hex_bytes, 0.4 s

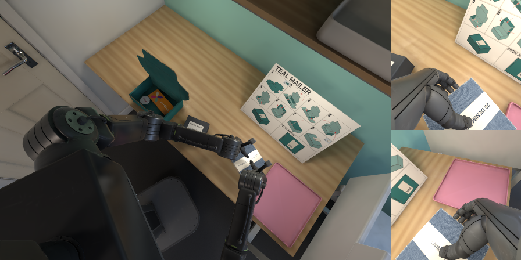R 265 791 117, 4 72 70, 64 51 -57, 55, tips 13 6 105, 18 73 106, 3 73 105, -10 73 102, -23 75 92. L 221 792 193, 62 72 -31, 17 -51 -84, 55, tips 12 -6 105, 18 -73 105, 4 -73 105, -10 -73 102, -23 -74 92. Base. Camera 1736, 1 94 34, 100 -1 0

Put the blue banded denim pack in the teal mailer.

80180180180080080081D8008008008008008008008008008008008008008008008017FF8018008008008108008008008008008008008008008008008008008008007CE85F81B
